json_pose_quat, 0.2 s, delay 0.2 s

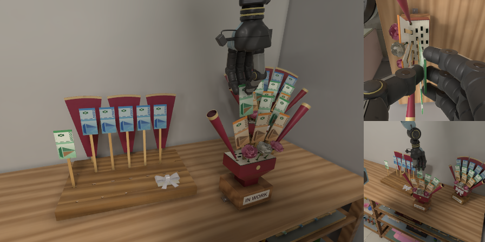R 609 -226 398, 6 -15 -99, 98 -18 8, 0, tips 0 -11 175, 30 7 178, 0 9 178, -30 8 177. Base. Camera 188 232 490, 82 -47 -33, -49 -87 3
{"arm": {"position": [0.609, -0.226, 0.398], "rotation": [0.074, 0.768, 0.636, -0.024], "gripper": 0.000, "thumb": [0.000, -0.011, 0.175], "index": [0.030, 0.007, 0.178], "middle": [0.000, 0.009, 0.178], "ring": [-0.030, 0.008, 0.177]}, "base": [0.000, 0.000, 0.000]}

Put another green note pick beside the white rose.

{"arm": {"position": [0.608, -0.228, 0.388], "rotation": [0.073, 0.767, 0.637, -0.021], "thumb": [0.000, 0.002, 0.169], "index": [0.030, 0.002, 0.176], "middle": [0.000, -0.002, 0.173], "ring": [-0.030, 0.004, 0.175]}}
